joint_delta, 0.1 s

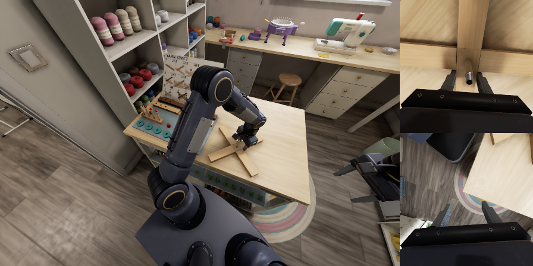R joints -17 8 -15 99 -19 74 57, 407 -260 232, 0 0 -100, 75 66 1, 70. L joints -18 47 -4 94 -23 46 2, 490 93 20, 0 0 -100, 49 87 0, 44. Torso joints 469. Base. Head 37 54. Camera 31 44 674, 47 36 -81, 61 -80 0

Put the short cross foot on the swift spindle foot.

L499501499501499499501512 B500500500
